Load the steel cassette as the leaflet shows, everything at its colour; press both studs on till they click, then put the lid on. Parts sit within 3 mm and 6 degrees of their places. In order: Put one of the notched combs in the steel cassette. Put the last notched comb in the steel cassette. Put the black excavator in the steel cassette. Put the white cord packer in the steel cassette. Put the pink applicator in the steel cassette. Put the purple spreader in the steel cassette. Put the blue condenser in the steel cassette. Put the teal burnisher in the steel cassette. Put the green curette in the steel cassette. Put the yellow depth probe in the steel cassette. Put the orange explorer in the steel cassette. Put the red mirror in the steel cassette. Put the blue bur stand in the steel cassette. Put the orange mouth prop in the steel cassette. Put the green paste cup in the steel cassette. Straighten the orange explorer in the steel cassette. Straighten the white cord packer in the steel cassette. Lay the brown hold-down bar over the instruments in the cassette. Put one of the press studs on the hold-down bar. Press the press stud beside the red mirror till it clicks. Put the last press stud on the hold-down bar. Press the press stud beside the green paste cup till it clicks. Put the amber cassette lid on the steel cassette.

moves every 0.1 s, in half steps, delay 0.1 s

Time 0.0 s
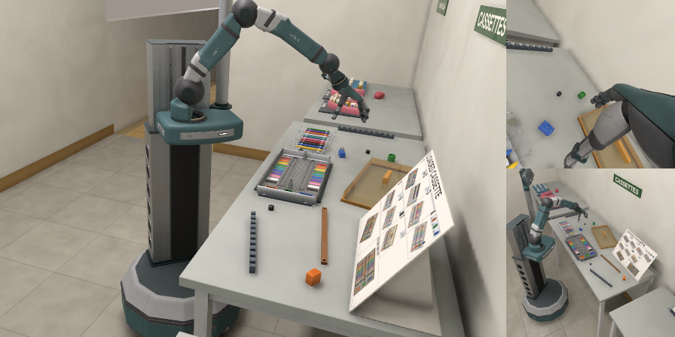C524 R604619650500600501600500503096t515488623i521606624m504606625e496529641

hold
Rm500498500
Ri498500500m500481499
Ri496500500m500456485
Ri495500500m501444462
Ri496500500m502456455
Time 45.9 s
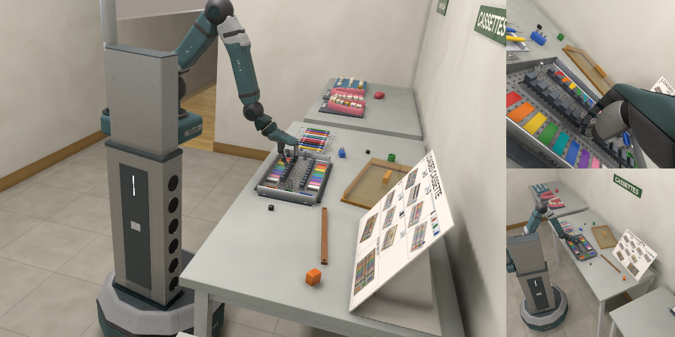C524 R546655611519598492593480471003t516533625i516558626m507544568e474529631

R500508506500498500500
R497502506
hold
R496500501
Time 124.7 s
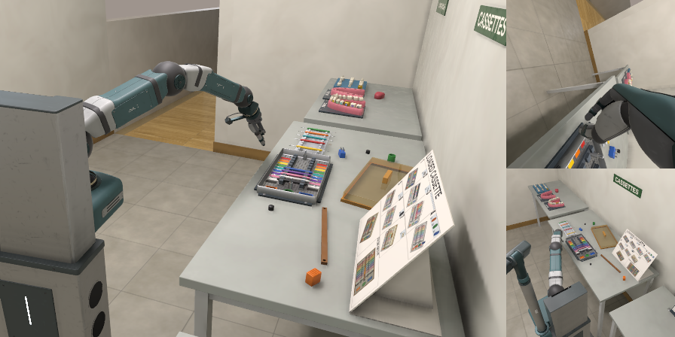C524 R521647643546588490509507599004t515533624i516561625m507544574e445571554

B553499479
B559499478
R501502501 B564498478
B568498477
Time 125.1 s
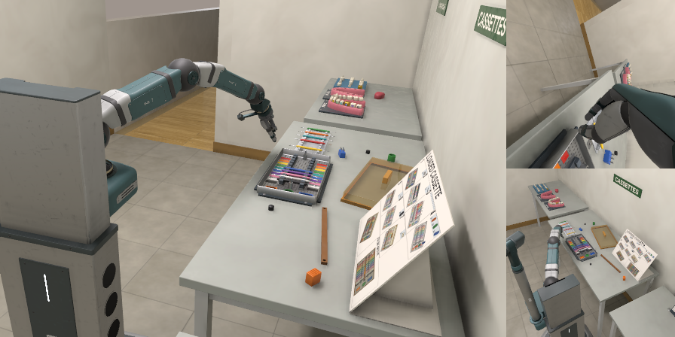C524 R535647656545588487514507599004t515533624i516561625m507544574e453571571

B571498477
B571498478
B570498477
B567499479
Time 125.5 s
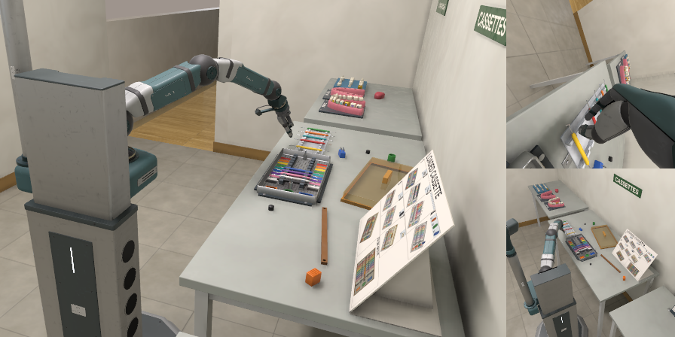C524 R553647674545588484521507598004t515533624i516561625m507544574e466571595

B563499481
B557499481
B550499482
R499498499 B541499486
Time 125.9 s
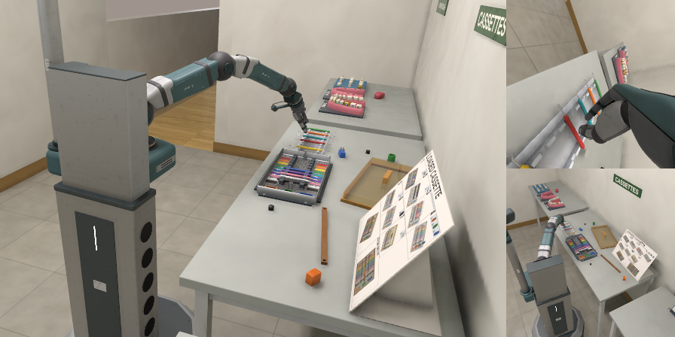C524 R571647690543588481527507596004t515533624i516561625m507544574e479571616

B532499490
B522500494
B512500498
R499498499
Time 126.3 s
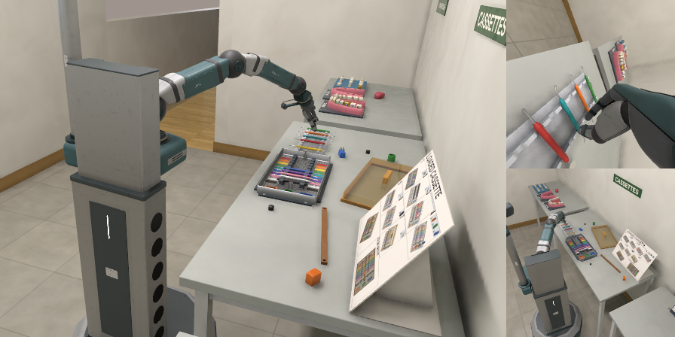C524 R581647698543588480530507595004t515533624i516561625m507544574e487571627

hold
hold
hold
R501502501
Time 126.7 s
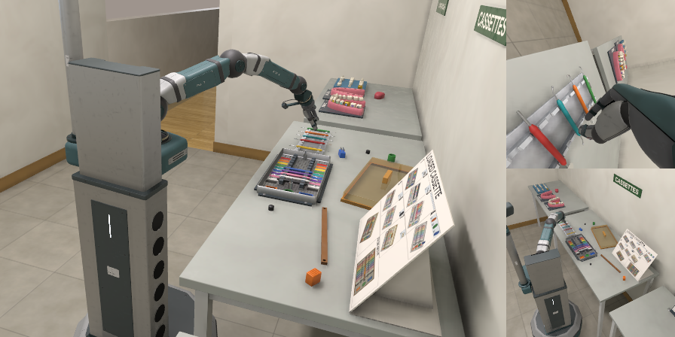C524 R581647698543588480530507595004t515533624i516561625m507544574e487571628

R501514501
R503528506
R503540506
R501544504
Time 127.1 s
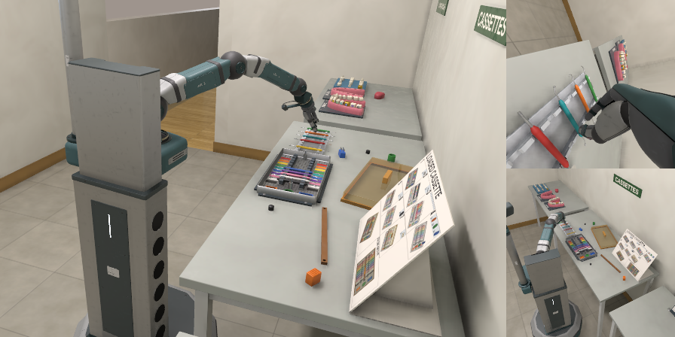C524 R581650699543588480530507595004t515533624i516561625m507544574e488573628

R501538501
R501526501
R500514500
hold
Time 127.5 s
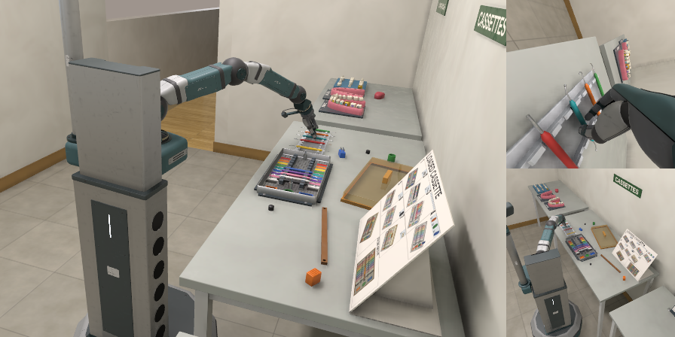C524 R582657699543588480530507595004t515533624i516561625m507544574e489578629

hold
Rt500505500i500495500
hold
Ri500495500
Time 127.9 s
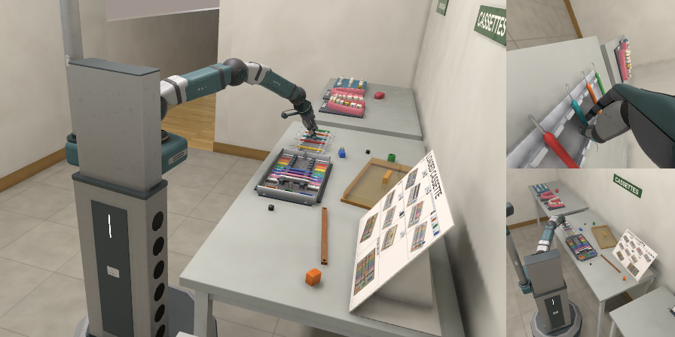C524 R582658699543588480530507595002t515535624i516559626m507544574e489579630

Rt500499500i500496500
Rt501504498i501495498
Rt501509497i502492497m500500497
Rt501510497i501493497
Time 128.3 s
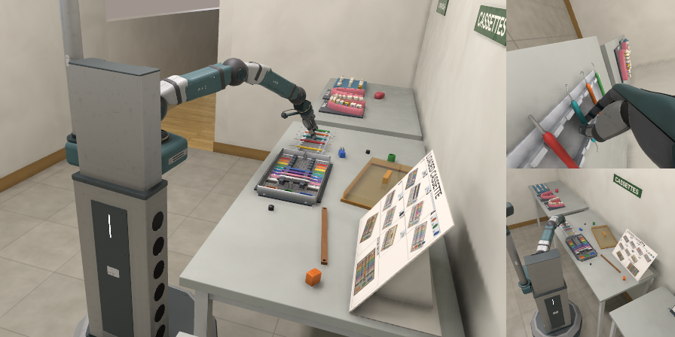C524 R582658699543588480530507595000t515535624i516556626m507544574e489578630

Rm500500497
Rm500500497
Rm500500497
Rm500500497
R500498500
R500484500m500500497
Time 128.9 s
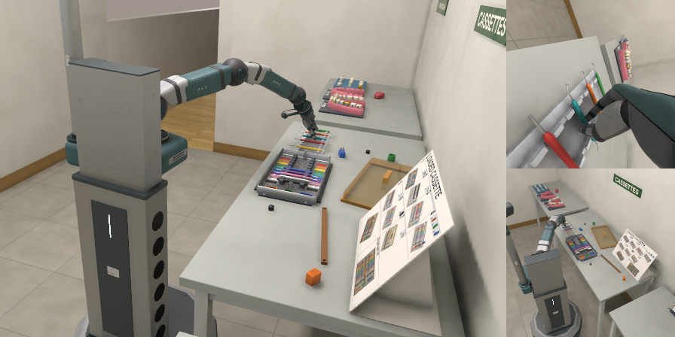C524 R582658699543588480530507595000t515536624i516556625m507544568e489578630

R500468497
R508452486500502500500
R518446470500506500500m500500497
R535460445500510500500
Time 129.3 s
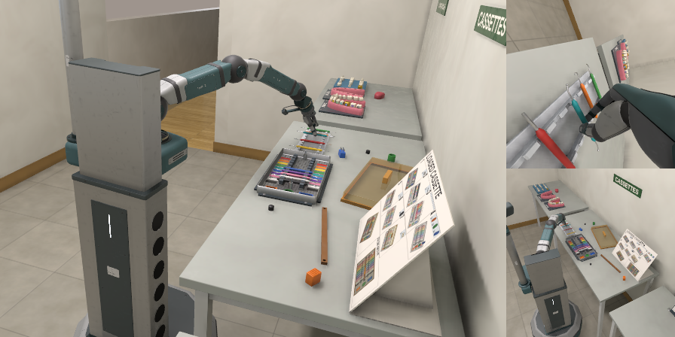C524 R582652698543588480530507595000t515536624i516556625m507544566e488575629

R548484421499512501500
R555498408499514501500m500501499
R556500407499516501500
R556500407499516501500
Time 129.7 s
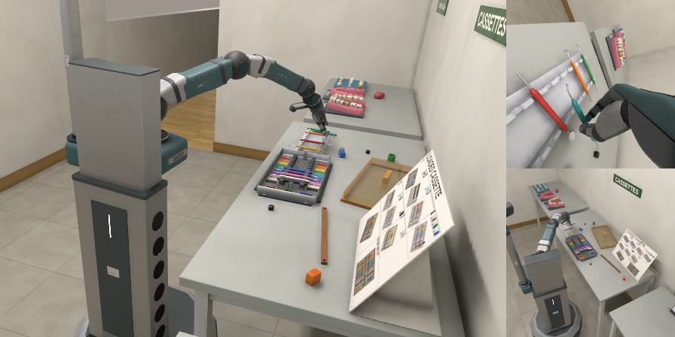C524 R591647684540588476538508592000t515536624i516556625m507544563e491571622

R555500408499514501500
R551500415499512499500
R545500426499512499500
R535500442500510500500
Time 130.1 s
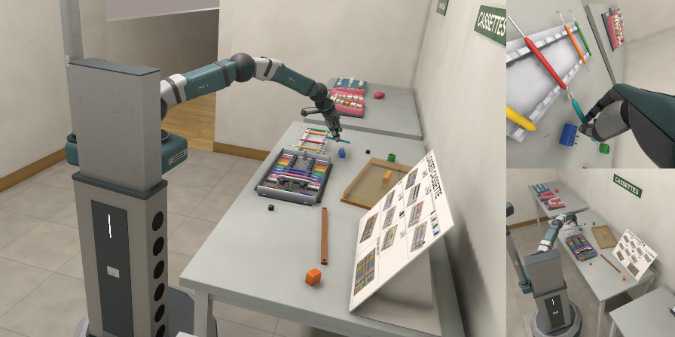C524 R602647665537588471547508588000t515536624i516556625m507545563e496571615

R524500459
R513498479500502500500
hold
R501500499500500500500
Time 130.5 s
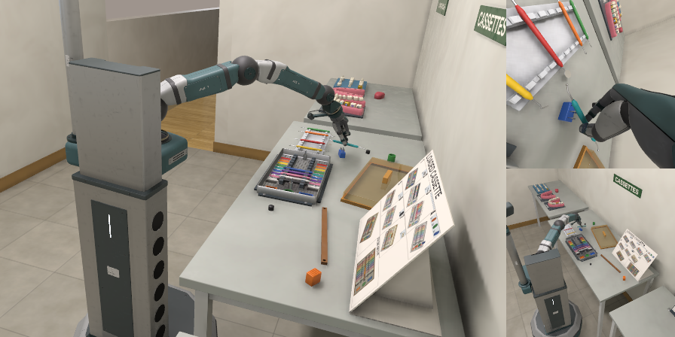C524 R607647656536588469552509585000t515536624i516556625m507545563e498573611

hold
hold
B494500502
B485500506
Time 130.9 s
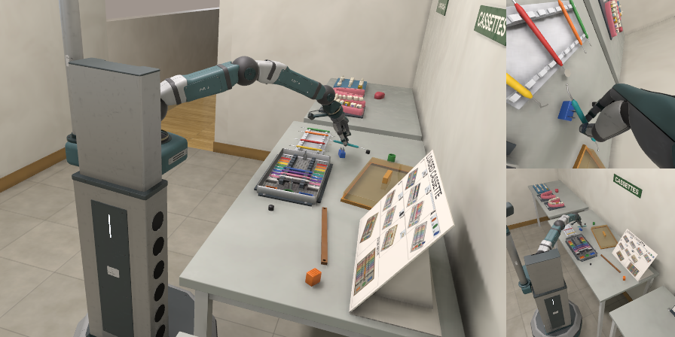C524 R607647656536588469552509585000t515536624i516556625m507545563e498573611

B473500511
B463499516
B453499520
R497498500 B445499522
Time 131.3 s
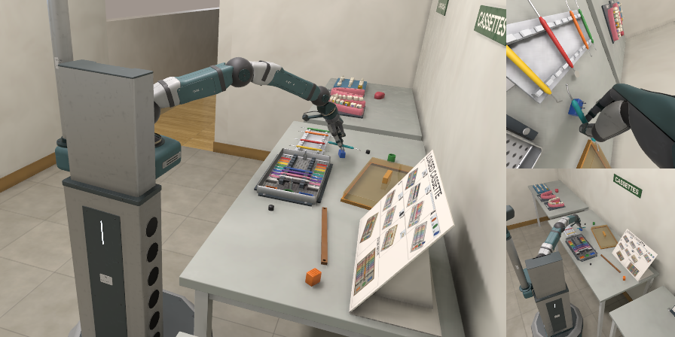C524 R599647652537588471549509587000t515536624i516556625m507545563e493573604

B438499524
B433498527
B431498529
B430498528
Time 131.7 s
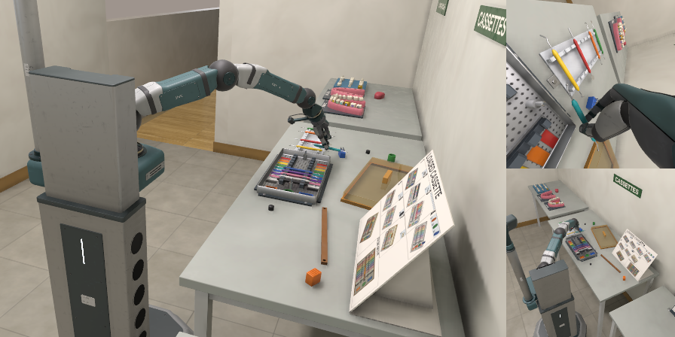C524 R582647640539588473542509590000t515536624i516556625m507545563e481573586

B432498527
B434498526
B439499523
B446499520
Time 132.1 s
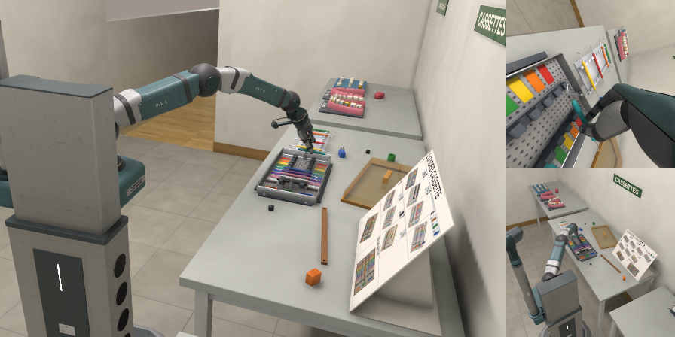C524 R566647627541588477535509593000t515536624i516556625m507545563e469573565

B455499518
R501502501 B464499516
B474499510
B485500505
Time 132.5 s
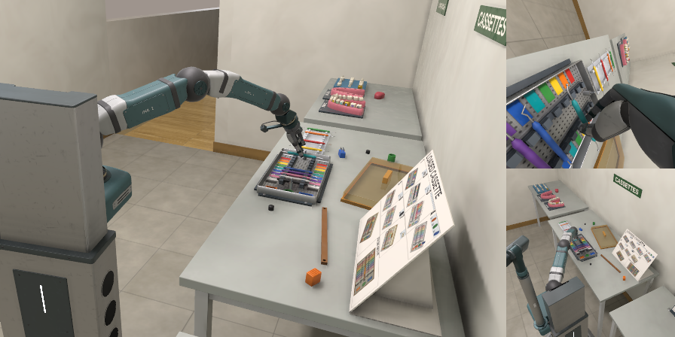C524 R556647617542588479530509595000t515536624i516556625m507545563e462573549

hold
hold
hold
hold
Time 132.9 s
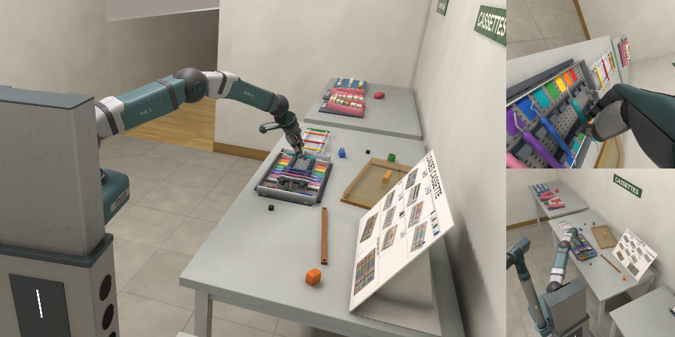C524 R555647615542588479530509595000t515536624i516556625m507545563e461573546

hold
hold
R500510494
R499518487497500500500
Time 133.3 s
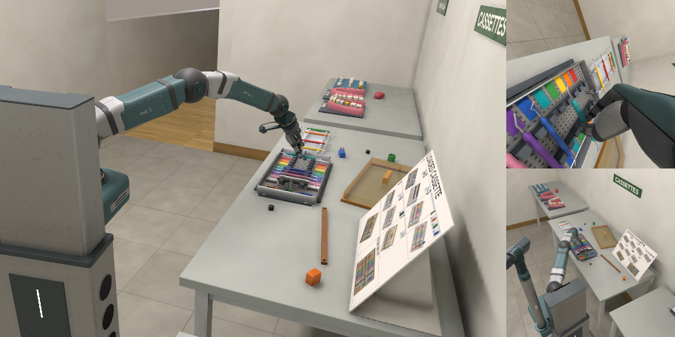C524 R555647615542588479530509595000t515536624i516556625m507545563e461573546

R497522486
R499520487
R499526493
R500530497
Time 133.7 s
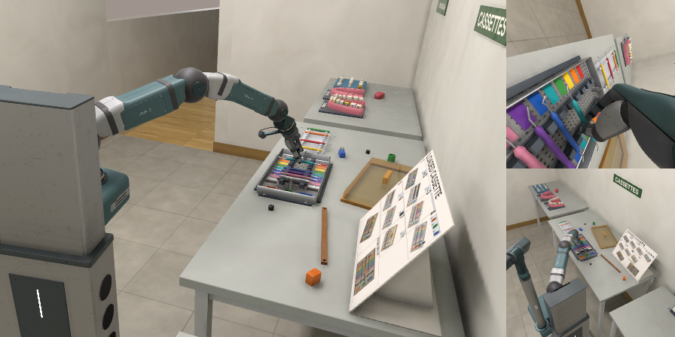C524 R555652613542588478530510595000t515536624i516556625m507545563e461573545

R500532500
R500526500
R500514500
hold
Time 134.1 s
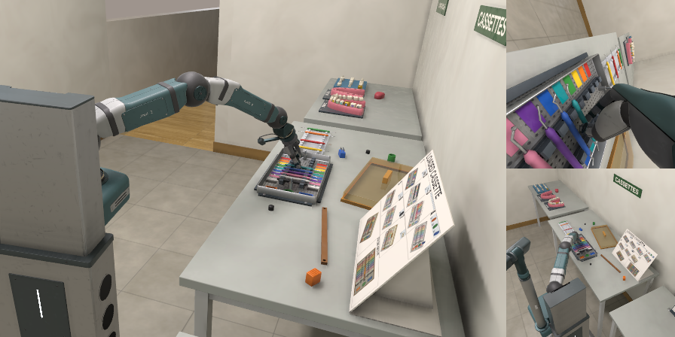C524 R555658612542588478530510595000t515536624i516556625m507545563e462576546

R500500500
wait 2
R499496501
R500494500t501506498i501494498
R500494500t500502499i500498499
Rt500499500i500501500
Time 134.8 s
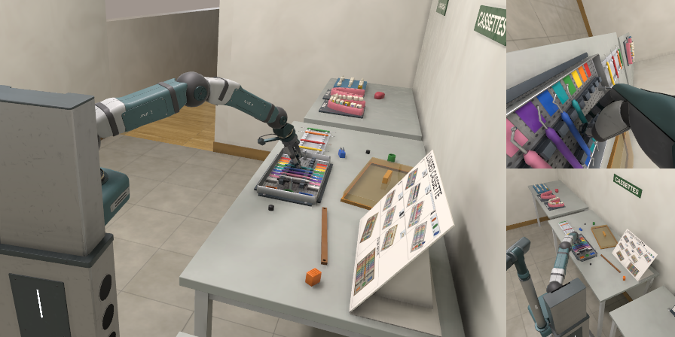C524 R555657613542588478530510595000t515536624i516556625m507545563e462576546

Rt500497500i500503500
hold
hold
Ri499502500m500500502
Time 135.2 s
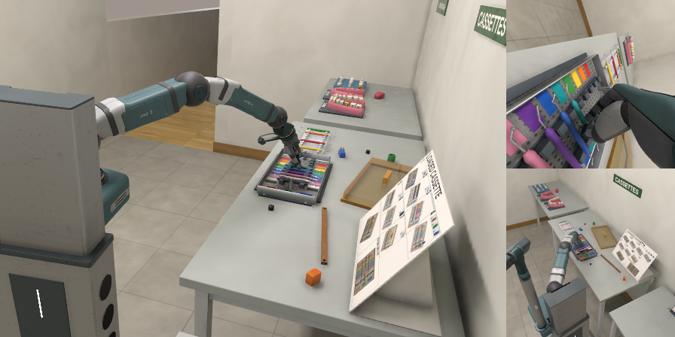C524 R555657612542588478530510595003t515534624i516559625m507545563e462576546

Rm500501504
R500500503m500499504
R500498503m499499507
R500496503
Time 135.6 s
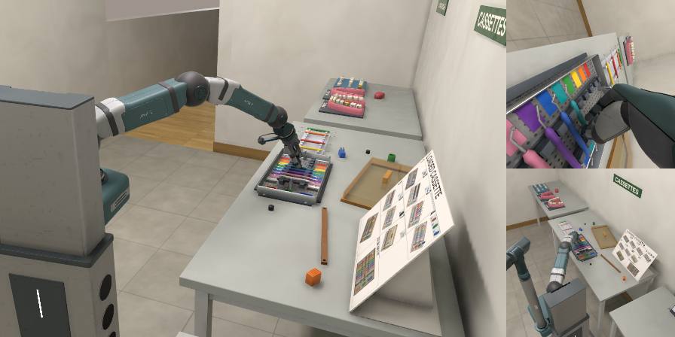C524 R555657613542588478530510595005t515533624i515561625m507545566e462576546

R501492501m500501504
R500488503m500500502
R499478501m500500502
R496466504
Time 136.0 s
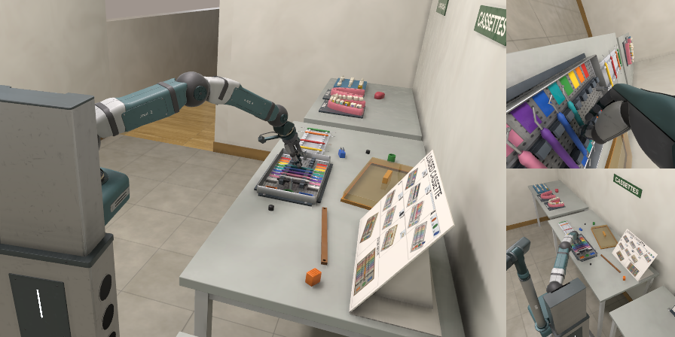C524 R555656613542588478529510595005t515533624i515561626m506545572e461576546

R482460518500496500500m500500502
R460464537500492500500
R441476557501488499500
R427490571501486499500
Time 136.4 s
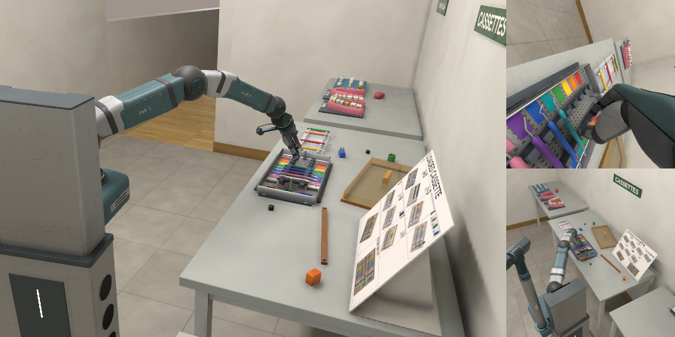C524 R551648617543588479527510596004t515533624i515561626m506544574e459571546

R421498577501486501500
R420502578501486501500
R421500579503484500500
R421500579501484499500
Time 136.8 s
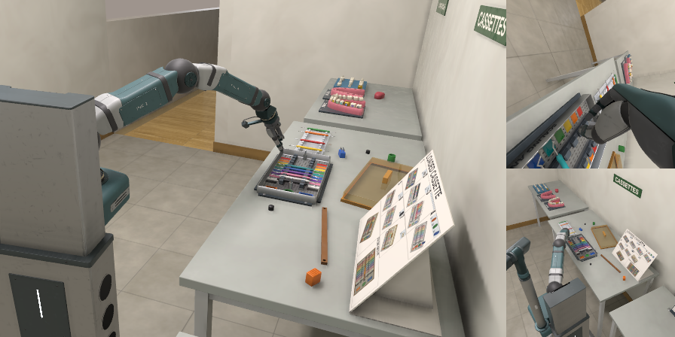C524 R536647633545588484517509598004t515533624i515561626m506544574e452568552

R425500572503486500500
R434500564501488501500
R448500550501490501500
R463502534
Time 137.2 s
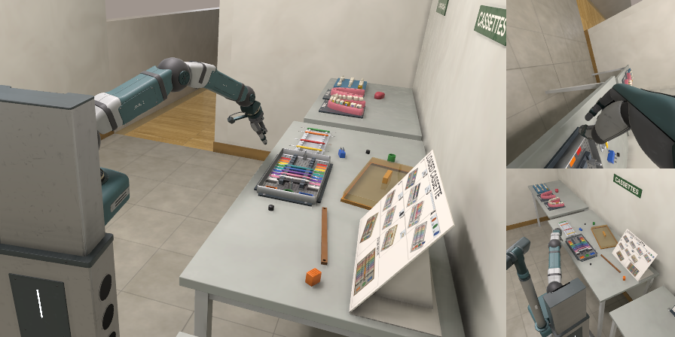C524 R521647648546588490507507599004t515533624i515561626m506544574e446569558

R482500518501496499500
hold
R499498501500500500500
hold
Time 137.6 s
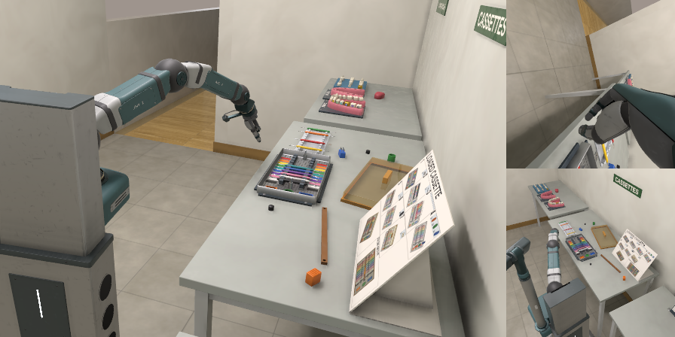C524 R517647652547588492504507600004t515533624i515561626m506544574e444570560

hold
hold
B505500498
B512500495
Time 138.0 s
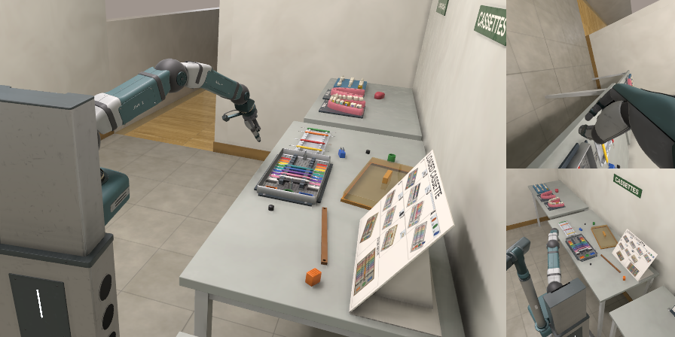C524 R517647653547588492504507600004t515533624i515561626m506544574e444570560

R500502503 B522500492
R500504503 B531500489
B540499486
B547499483
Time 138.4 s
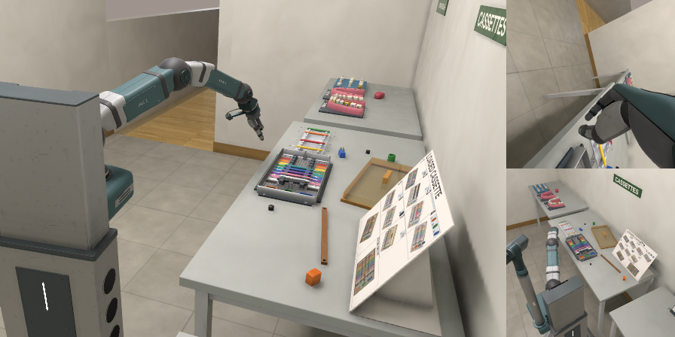C524 R521647658547588491506507600004t515533624i515561626m506544574e447570567

B554499483
B560499482
B565499479
R503500500 B569499477
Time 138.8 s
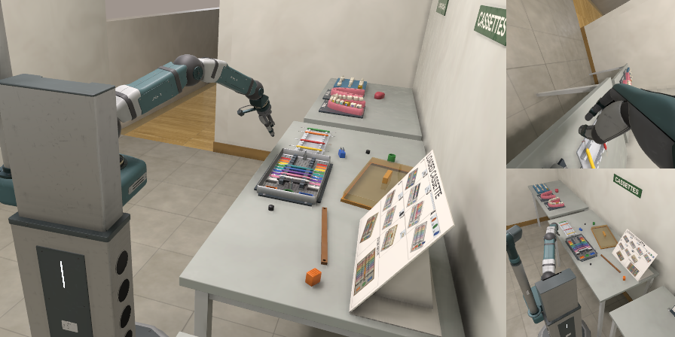C524 R533647673546588489511507599004t515533624i515561626m506544574e455570586

B572498477
B573498476
B573498477
B572498478
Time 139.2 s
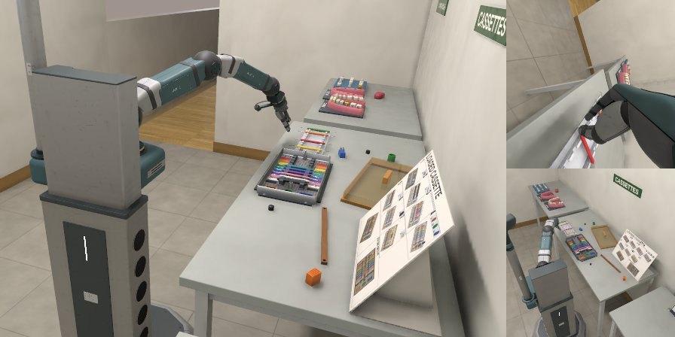C524 R552647692545588486518507598004t515533624i515561626m506544574e468570610

B570498478
B566499479
B562499481
R499500499 B556499482
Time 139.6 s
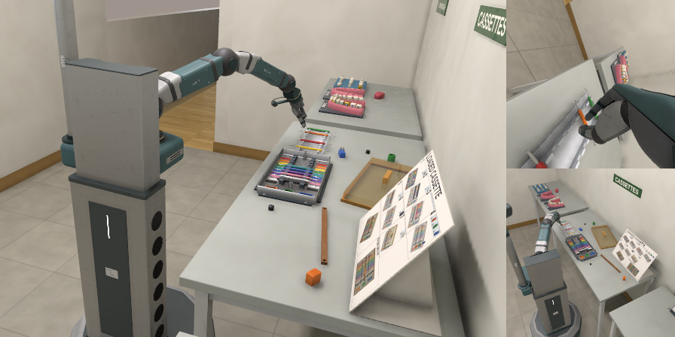C524 R572647710544588483524507597004t515533624i515561626m506544574e482571634

R499500499m500499500 B550499483
B543499486
B534499489
B525500493
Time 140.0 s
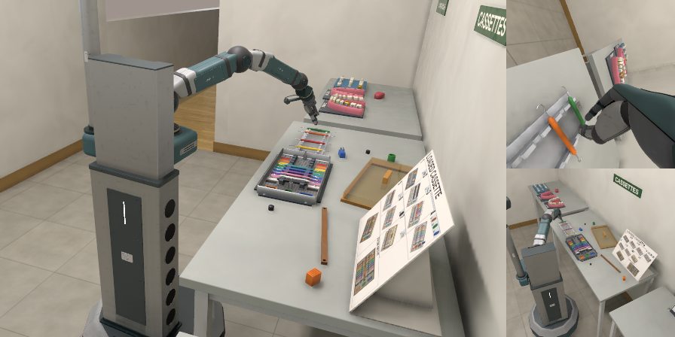C524 R586648722543588480529507596004t515533624i515561626m506544574e493570651

B516500496
B508500498
hold
hold
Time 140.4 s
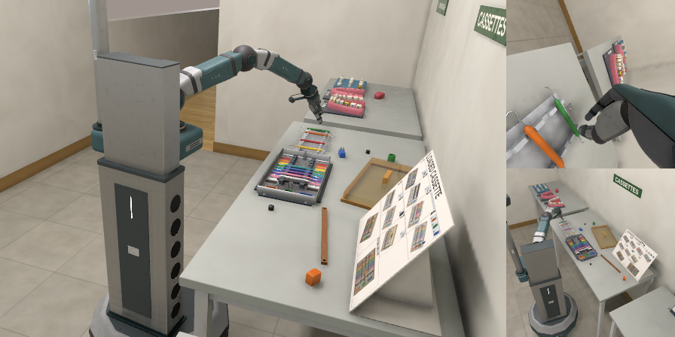C524 R591647727543588480530507595004t515533624i515561625m506543574e497570657

hold
hold
R497514503
R494528503
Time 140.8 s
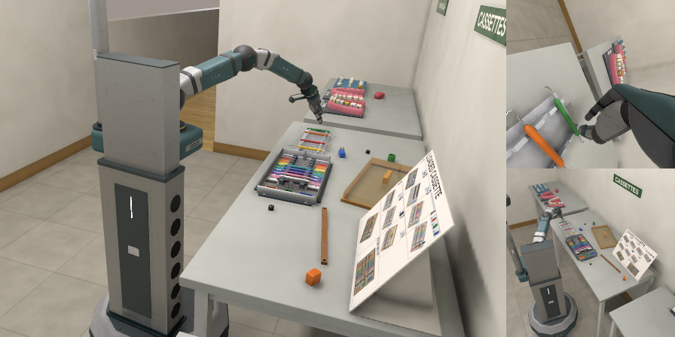C524 R591647727543588480530507595004t515533624i515561625m506543574e497570657

R494540503
R496544501500500500500
R499536501
R499526501
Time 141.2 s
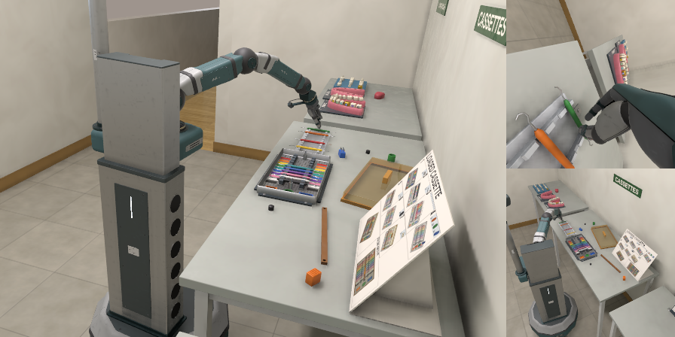C524 R591655727543588480530507595004t515533624i515561625m506543574e498573658

R499514501
hold
hold
Rt500504500i501495500
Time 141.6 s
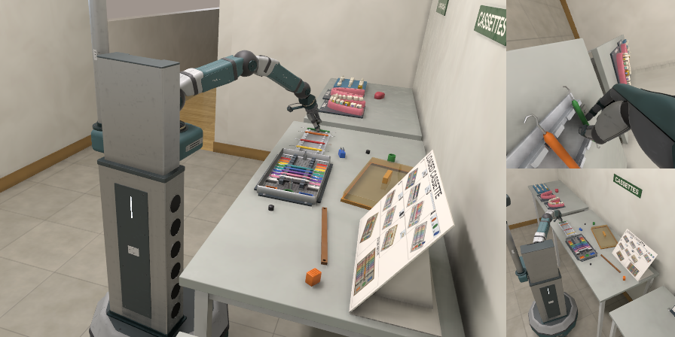C524 R590658727543588480530507595004t515533624i515561625m506543574e498575658

hold
Ri501495500
Rt500499500i501494500
Rt500503499i500496499
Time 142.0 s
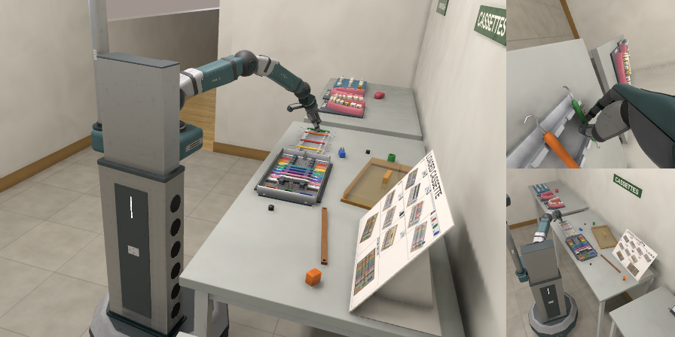C524 R590658727543588480530507595000t515535624i516557626m506543574e498575658

Rt501507498i501492497m500500497
Rt501510497
Rt501511497i501492497m500500497
Rm500500497
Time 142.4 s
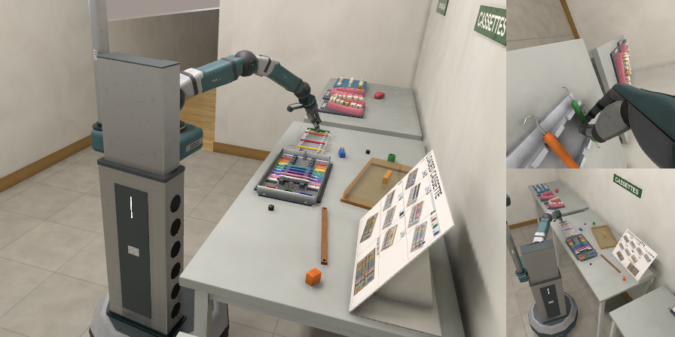C524 R590658727543588480530507595000t515535624i516555626m506543572e498575658

Rt501509498m500500497
Rt501508498m500500497
R500498500
R500486500m500500497
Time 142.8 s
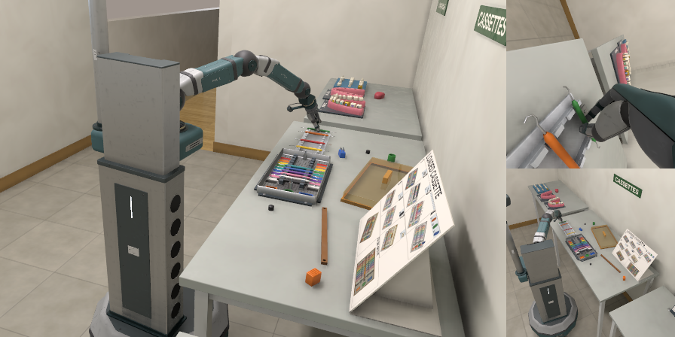C524 R590658727543588480530507595000t515536624i516556626m506543568e498575658

R501470499
R507452487500502500500
R515448473500504500500m500500497
R532462448499508501500
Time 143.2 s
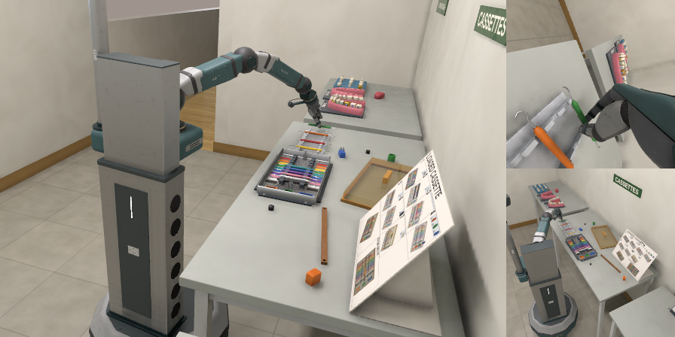C524 R591651726543588480531507595000t515536624i516556626m506544566e498572657

R546484425499512501500
R555496414499514501500m500501498
R555500411500514500500
R555500411500514500500
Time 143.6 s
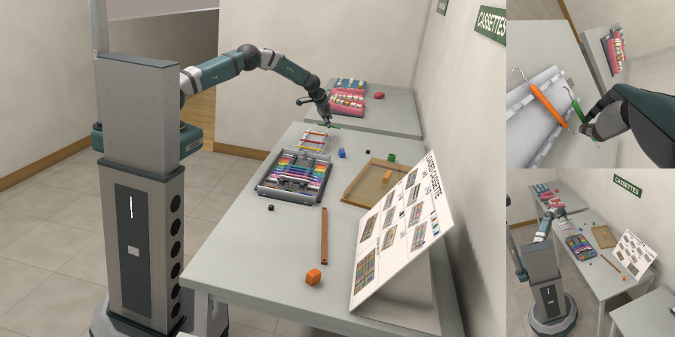C524 R600648710540588476539508592000t515536624i516556626m507544563e500568651

R555500411499514501500
R555500411499514501500
R554500412500514500500
R548500418499512499500
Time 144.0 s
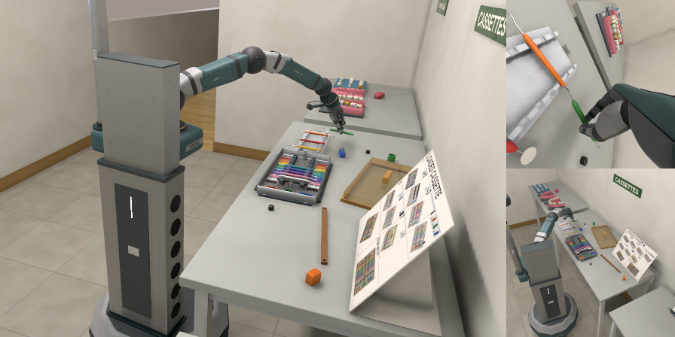C524 R611648692537588471548508587000t515536624i516556626m507545563e505569644

R542498429499512499500
R532498448500508500500
R523500463500506500500
R513500479
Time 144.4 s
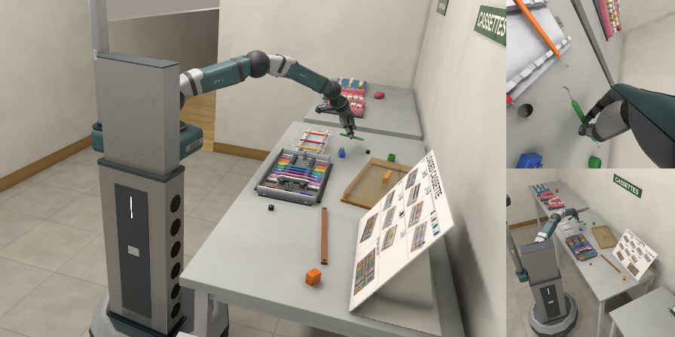C524 R619647679535588468554509583000t515536624i516556626m507545563e509572638

hold
hold
hold
R500500500500500500500 B498500501
B492500503
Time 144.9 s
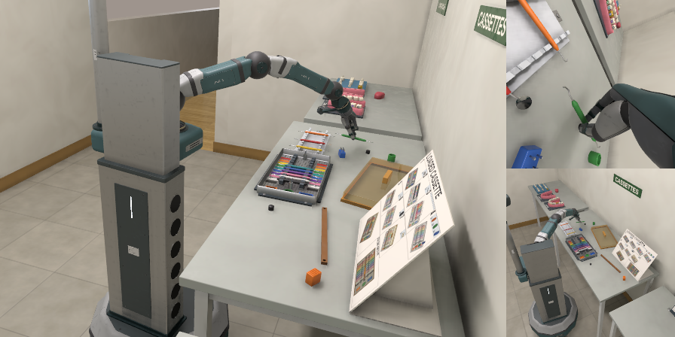C524 R620648677535588468555509583000t515536624i516556626m507545563e509572637

B482500507
B472500511
B463500514
B455499517
